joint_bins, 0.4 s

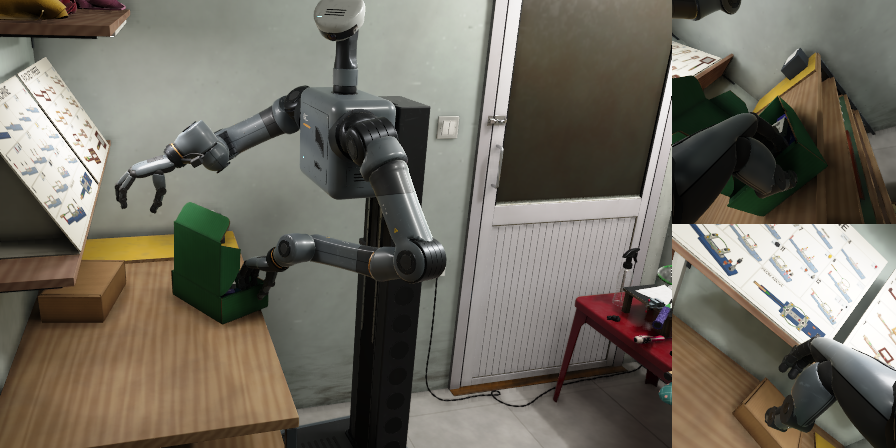R joints 48 41 -58 122 12 -91 77, 568 -37 318, 26 -1 -96, 96 -3 26, 54, tips 17 11 124, 27 82 124, 6 82 125, -16 82 121. L joints -12 45 -63 128 -4 -33 6, 282 0 61, 20 -14 -97, -41 89 -21, 20, tips 17 -29 124, 25 -66 125, 6 -65 125, -14 -62 121. Torso joints 788. Base. Camera 639 1490 807, -34 -88 -34, -94 35 4

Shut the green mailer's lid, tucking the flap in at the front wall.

128 128 128 128 128 128 128 144 128 128 128 128 128 128 128 128 128 128 128 128 128 128 128 128 128 128 128 16 128 123 128 128 133 128 128 134 128 128 128 127 128 128 128 128
